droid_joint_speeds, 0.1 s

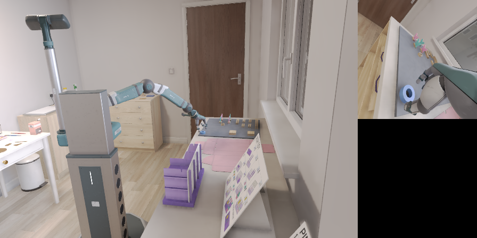R joints 56 66 63 8 -12, 489 -625 47, -4 -16 -99, 68 -73 10, 36, tips 15 11 124, 15 82 125, 7 43 75. Torso joints 649. Base. Camera -1364 -687 669, 95 13 -28, 12 -99 -5

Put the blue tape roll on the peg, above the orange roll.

[-0.01, 0.09, -0.03, -0.06, 0.00, 0.62, 0.000, 0.000, 0.000, 0.000, 0.000, 0.000, 0.000, 0.000, 0.000, 0.000, 0.000, 0.000, 0.00]
